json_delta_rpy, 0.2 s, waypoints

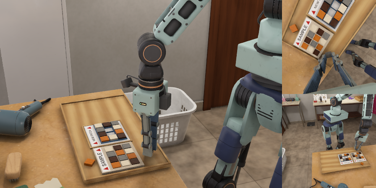R 519 -35 48, 0 0 -100, -89 -46 0, 23. Base. Camera 1099 660 653, -55 -70 -44, -79 62 0

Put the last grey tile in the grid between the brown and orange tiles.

{"arm": {"position": {"x": 2.8, "y": -17.5, "z": 14.0}, "rotation": {"roll": 0.0, "pitch": 0.0, "yaw": -7.5}, "grip": 0.14}, "base": {"forward": -0.1, "left": 0.0, "turn_left": 0.0}}
